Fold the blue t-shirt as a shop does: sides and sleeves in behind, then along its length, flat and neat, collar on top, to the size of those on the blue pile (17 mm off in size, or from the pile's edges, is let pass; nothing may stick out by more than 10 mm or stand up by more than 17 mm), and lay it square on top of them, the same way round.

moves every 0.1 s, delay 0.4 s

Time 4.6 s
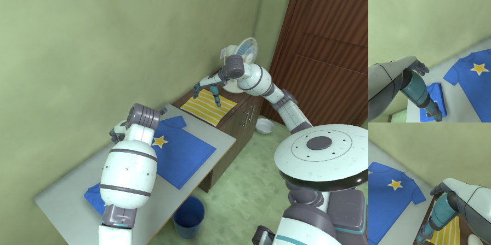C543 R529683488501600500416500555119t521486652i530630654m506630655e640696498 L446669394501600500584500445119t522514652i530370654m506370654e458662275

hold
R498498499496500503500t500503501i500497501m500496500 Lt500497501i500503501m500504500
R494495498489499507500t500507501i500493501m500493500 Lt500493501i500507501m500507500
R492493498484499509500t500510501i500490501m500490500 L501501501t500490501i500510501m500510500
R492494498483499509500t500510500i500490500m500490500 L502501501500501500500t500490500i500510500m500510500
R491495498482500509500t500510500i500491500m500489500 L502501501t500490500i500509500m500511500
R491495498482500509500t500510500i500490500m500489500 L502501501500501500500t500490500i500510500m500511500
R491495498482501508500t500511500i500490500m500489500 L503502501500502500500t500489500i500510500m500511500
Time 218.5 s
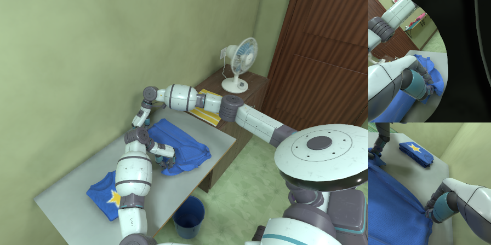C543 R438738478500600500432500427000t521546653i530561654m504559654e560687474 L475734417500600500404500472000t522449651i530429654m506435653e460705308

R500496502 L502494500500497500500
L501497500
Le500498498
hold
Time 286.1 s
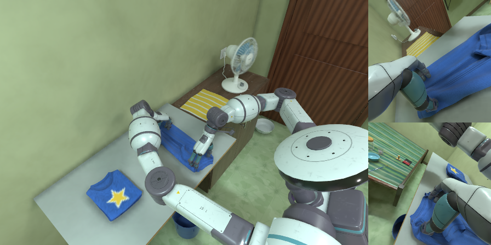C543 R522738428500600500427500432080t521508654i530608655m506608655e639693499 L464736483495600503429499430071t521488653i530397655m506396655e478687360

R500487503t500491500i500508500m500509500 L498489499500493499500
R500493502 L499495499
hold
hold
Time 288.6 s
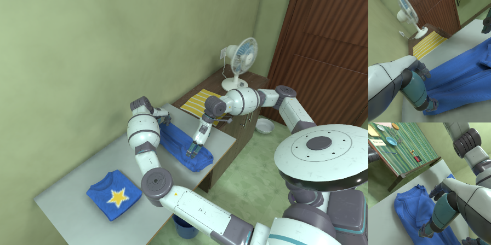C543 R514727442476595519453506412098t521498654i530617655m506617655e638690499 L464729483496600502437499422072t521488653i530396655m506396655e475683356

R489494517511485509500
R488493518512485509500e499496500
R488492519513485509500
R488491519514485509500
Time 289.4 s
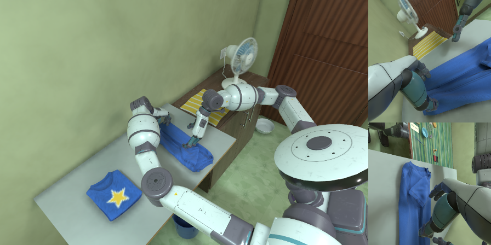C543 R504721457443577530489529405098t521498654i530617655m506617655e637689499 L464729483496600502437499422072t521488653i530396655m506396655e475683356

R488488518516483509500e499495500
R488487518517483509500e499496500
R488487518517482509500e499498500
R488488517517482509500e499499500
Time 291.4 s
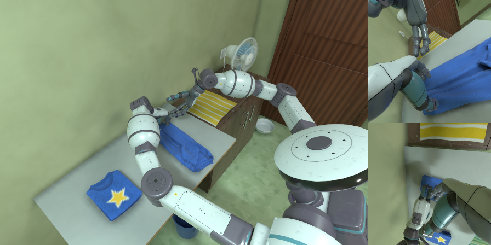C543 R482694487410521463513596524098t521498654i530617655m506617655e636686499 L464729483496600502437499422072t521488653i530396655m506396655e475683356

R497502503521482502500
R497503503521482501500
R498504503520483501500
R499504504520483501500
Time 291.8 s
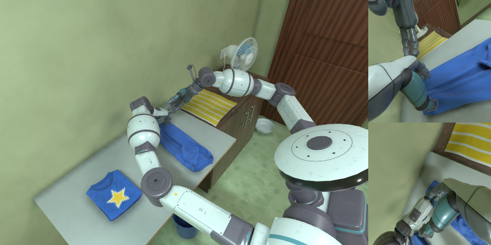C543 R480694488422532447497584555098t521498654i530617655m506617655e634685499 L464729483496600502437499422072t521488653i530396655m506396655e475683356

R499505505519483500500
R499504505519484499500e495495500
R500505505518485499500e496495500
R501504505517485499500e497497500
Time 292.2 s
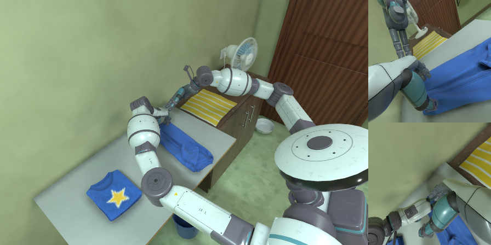C543 R480696489437549440478563575098t521498654i530617655m506617655e631685499 L464729483496600502437499422072t521488653i530396655m506396655e475683356

R501504506517485499500e496498500
R500504506516486499500e496498500
R500505507515487498500e496497500
R501505507514487498500
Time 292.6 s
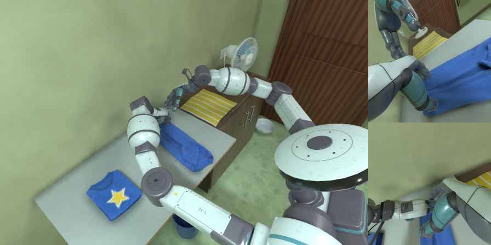C543 R480699492452566442459541581098t521498654i530617655m506617655e629683499 L464729483496600502437499422072t521488653i530396655m506396655e475683356

R501503506514488498500
R501503506513489498500
R501503506512489498500
R501503507511490498500
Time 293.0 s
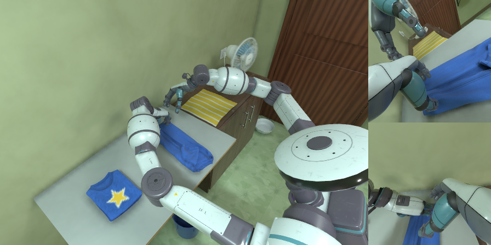C543 R481702495466580451442523578098t521498654i530617655m506617655e627682499 L464729483496600502437499422072t521488653i530396655m506396655e475683356

R501503507510491498500
R501502506509492498500
R501502505508492498500
R501501504508493498500
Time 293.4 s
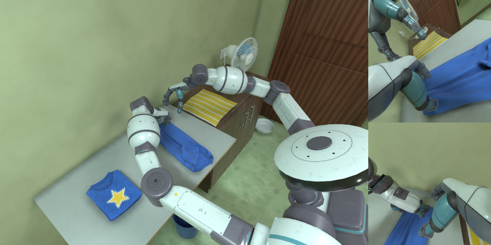C543 R482703498476590462429511570098t521498654i530617655m506617655e626681499 L464729483496600502437499422072t521488653i530396655m506396655e475683356

R501501504507494498500
R501501504506495499500
R500501504505496499500
R500501503503497499500
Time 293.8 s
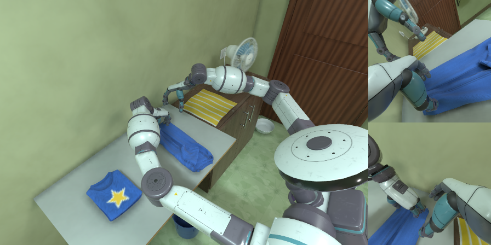C543 R483705501484595472421504561098t521498654i530617655m506617655e625681499 L464729483496600502437499422072t521488653i530396655m506396655e475683356

R500500502502498499500
R500500501502498500500
R500500500
hold
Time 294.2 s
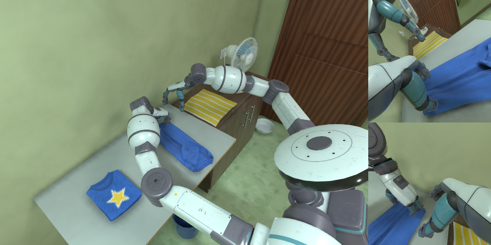C543 R484705503488597480417501555098t521498654i530617655m506617655e624680499 L464729483496600502437499422072t521488653i530396655m506396655e475683356

hold
R499501501t500499500i500501500m500499500 L499499500500499500500t500498501i500501500m500501500
Rt500503500i500498500m500496500 Lt500494501i500504500m500505500
R498502501t500507500i500494500m500492500 L498498499500497499500t500491500i500507500m500508500
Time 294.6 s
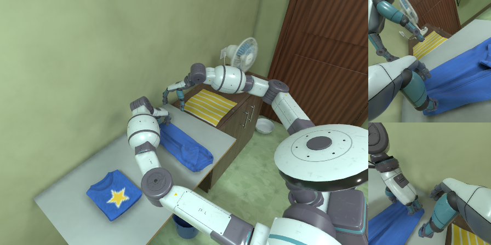C543 R484705504489598482415500553098t521498654i530617655m506617655e624680499 L464729483496600502437499422072t521488653i530396655m506396655e475683356

R498502502t500510500i500490500m500490500 L497497498499496499500t500489500i500510500m500510500
R497503502500499500500t500510500i500490500m500489500 L495495497499495499500t500490500i500511500m500510500
R497502501t500510500i500490500m500489500 L495494498499494498500t500498500i500503500m500501500
R497503501t500509500i500490500m500489500 L495494498499493498500t501488498i500508499m500504499
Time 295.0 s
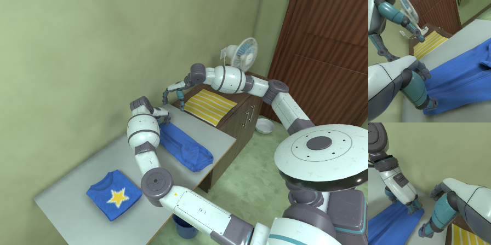C543 R483706504489598482415500553095t522500654i530616655m506615655e624680499 L464729483496600502438499421066t521484654i530398655m506399655e475683356

R497503502t500509500i500490500m500490500 L494494497499492498500t500501500i500502500m500503500
R497504502500499500500t500509500i500490500m500495500 L493493497499491497500t500499500i500503500m500501500
R496503502t500509500i500495500m500495500 L493493497499490497500t500490498i500508498m500504499
R496504502t500503500m500499500 L493493496499489497500t500501500i500499500m500501500
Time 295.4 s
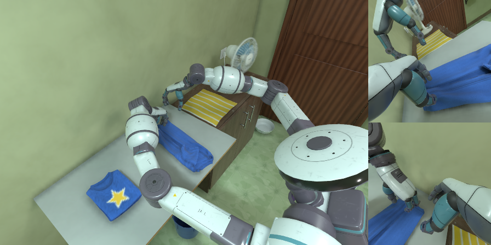C543 R482707505489598482415500552069t522512654i530603655m506601655e623681499 L462726481498600500445499416047t522475653i530408655m506407655e474682355

R497504502t500505499i500493499m500495499 L492493496499488497500
R496505501t500500499i500497500m500498500 L492493497500488497500i500495501e494493490
R496505501500499500500t500501500i500498500m500499500 L492494498500488497500
R496506501t500511498i500494498m500497499 L492494498499487497500
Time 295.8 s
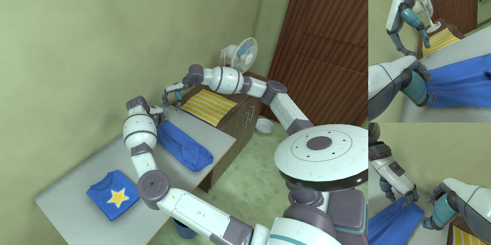C543 R481708506489598482414500551049t522523654i530592655m506592655e621681499 L459724480502600498457499410033t522467652i530416654m506411654e473681352

R496506501t500501500i500501500m500499500 L492496498499487497500
R495507501t500499500i500502500 L493496499500487497500
R495507500500499500500t500496501 L493497499500487497500
R495506500 L493497499500487497500
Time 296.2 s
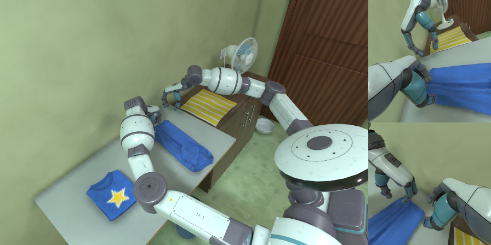C543 R479710506489598482414500550044t522525653i530588655m506590654e620682499 L456721479507600498474500403042t522473653i530411655m506411654e470678348

R496506500 L493499500500487497500e496493493
R496507500499499500500 L495501501500487498500
R496507500 L496501502501487498500
R495506501 L495501502501487498500
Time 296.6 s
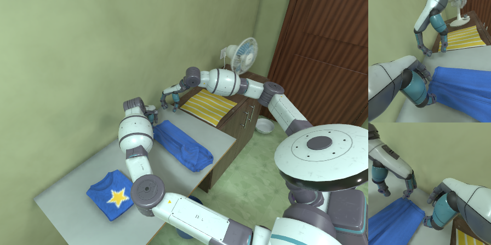C543 R477713506490598482413500550042t522527653i530589654m506589654e618683498 L453719478512599499494500400042t522474653i530411655m506411654e469677345

R495507499 L496503502501488498500
R495508499 L496504503501489498500
R496508499500499501500 L497504503500489498500
R496508499 L497504504500489499500
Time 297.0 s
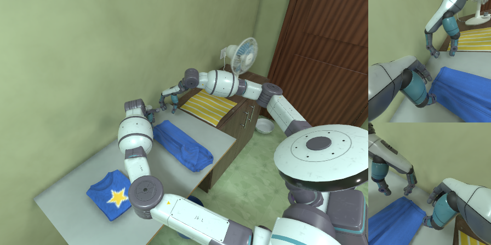C543 R475716507490598481413501549042t522527653i530589654m506589654e617685498 L451719479516599502513500401042t522474653i530411655m506411654e467675342

R496507499 L498504504501490499500
R496507499 L498505503501491499500e500494497
R496507499500499500500 L498504503501492499500
R496506499 L499503503501493499500
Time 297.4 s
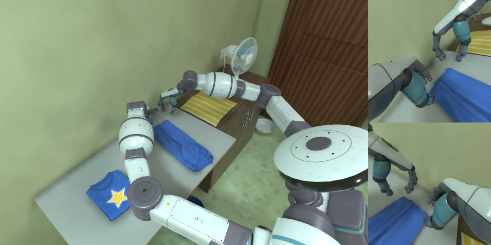C543 R473719506490598480412500548042t522527653i530589654m506589654e615686498 L449721480519598505530499405042t522474653i530411655m506411654e467674341

R496507499 L499504503501493500500
R496506498 L499504502500494500500
R497506498 L499503502500496500500
R497505498 L500502501500497500500
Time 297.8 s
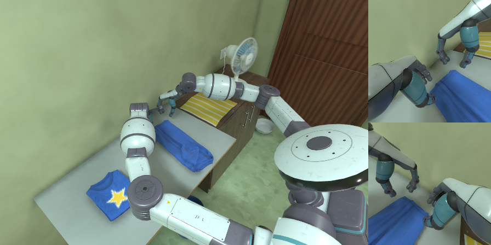C543 R472722506490597480412500547042t522527653i530589654m506589654e614687498 L449722482520598509542500409042t522474653i530411655m506411654e467672340

R498504499 L500501501
R499502499
hold
L500500500
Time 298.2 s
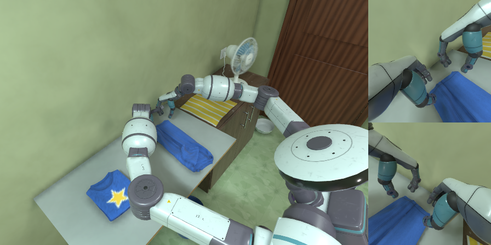C543 R470725505490597480412500547042t522527653i530589654m506589654e613688497 L448724483519598511549500413042t522474653i530411655m506411654e467671341

hold
Rt500499500i500502500m500502500 Lt500501500i500498500m500498500
R500502500t500495500i500505500m500505500 L501502500t500505500i500495500m500495500
R500504499t500494500i500506500m500506500 L501504500500499500500t500506500i500495500m500494500
R500506499 L502506500i500496500
R500506499 L502506500t500502500
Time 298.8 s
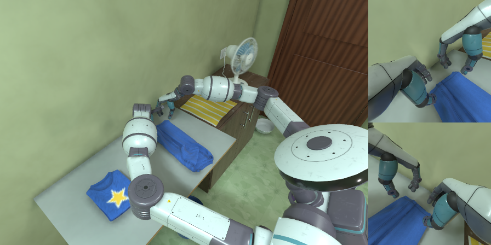C543 R470726505489597480412500547042t522527653i530589654m506589654e612689497 L448724483519598511550500413042t522474653i530411655m506411654e467671341

R500507499500501499500 L502507500500499500500
R500507498 L502507501
R500508498501501500500 L503508501500499500500
R501509498 L503508500500499500500
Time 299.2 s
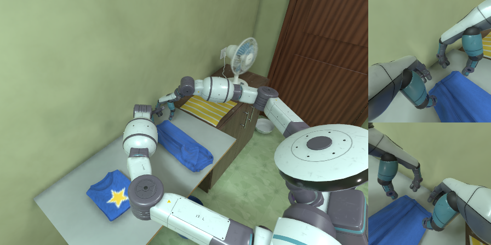C543 R470727504490597480412500547053t521521653i530595654m506595654e612689497 L449726483519598511551500414054t521479653i530405655m506405654e467672341

R501509498500501500500 L503508500500499500500
R501508498500501500500 L503508500500499500500
R500508498500501500500 L503509500500499500500
R500508499500501500500 L503508500500499500500e500499500
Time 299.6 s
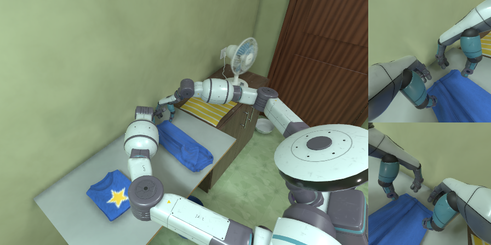C543 R470731504490598481412500548054t521521653i530595654m506595654e612690497 L450729484519598511552500415054t521479653i530405655m506405654e467673341

R500507499500501500500 L503507501500499500500
R501507498 L502506501500499501500
R501506498501501500500 L502506500
R500505499 L501504500500499500500
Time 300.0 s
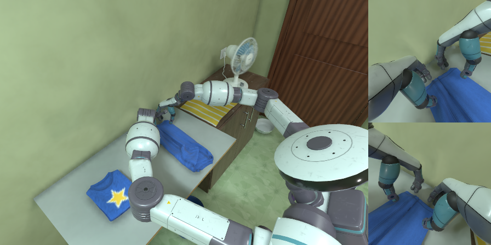C543 R470734503490598481413500550054t521521653i530595654m506595654e613692497 L451733484519598512553500415054t521479653i530405655m506405654e467675340

L501502500
hold
hold
L500500500
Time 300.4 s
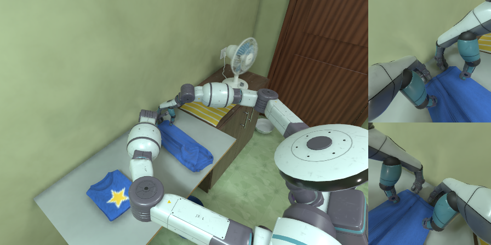C543 R470737502489598482414500551054t521521653i530595654m506595654e614693497 L452735484518598512554500416054t521479653i530405655m506405654e467674341

R500501500
R500502500 L500502500
R500504499 L501504501
R500505499 L501505501
R499505499 L501504501
R499504500 L500504500
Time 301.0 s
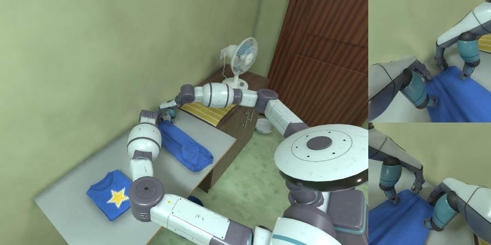C543 R470737502489598482414500551054t521521653i530595654m506595654e614693497 L452736484518598512555500416054t521479653i530405655m506405654e467675341

R499504499 L500505500
R500505499 L501505500
R499506499
R499507500 L500505501
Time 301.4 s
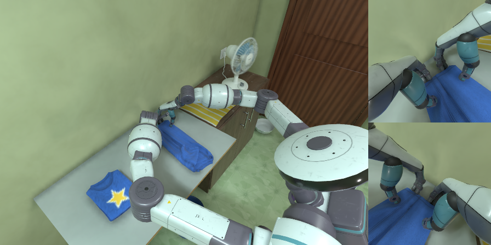C543 R470739502489598482414500551054t521521653i530595654m506595654e614694497 L453737484518598512555500416054t521479653i530405655m506405654e467676341

R499506500499500499500 L500506501
Lt500500501
Rm499500501
hold
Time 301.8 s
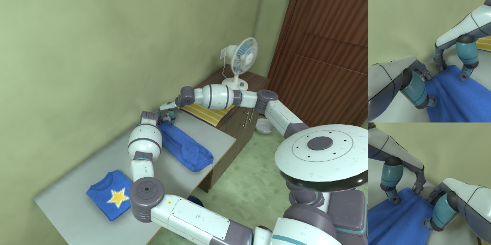C543 R470740502489598483414499551054t521521653i530595654m506595654e613694497 L453738484518598512555500416054t521479653i530405655m506404654e467676341

Lt500501500m499501501
Rt500501500
hold
R500507500t500502500i500499500m500499501 Lt500498500i500502500m500502500
R501507499t500505500i500495500m500496500 L500506499t500495500i500505500m500505500
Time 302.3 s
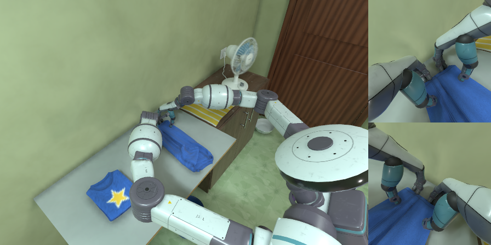C543 R470740502489598483414500551054t521520653i530595654m505595654e613694497 L453737484518598512555500416054t521479654i530405655m506404654e467676341

R502506499 L501506499
R502507499t500505500i500495500m500495500 L501506499t500495500i500505500m500505500
R502506499t500504500i500496500m500496500 L501506499t500495500i500505500m500505500
R502506499t500504500i500496500m500496500 L501506498i500505500m500505500
R502507499t500504500i500496500m500496500 L501506498t500495500i500505500m500505500
R502507499t500504500i500496500m500496501 L501506498t500495500i500505500m500505500
